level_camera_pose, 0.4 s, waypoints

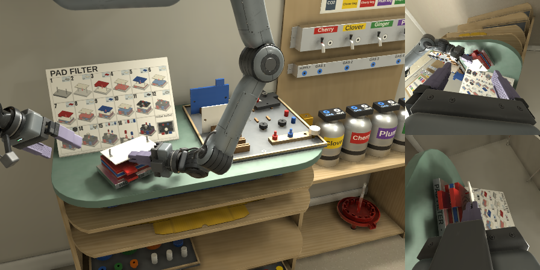R -219 653 975, -95 7 30, -5 -100 6, 2. L -347 491 779, 49 73 47, -87 43 25, 94. Base. Camera 735, -1 51 86, 100 1 0
R445663494405507530495400506002 L413623445549573547413543525094 B500500500

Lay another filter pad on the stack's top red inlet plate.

R445664494405513530490401512000
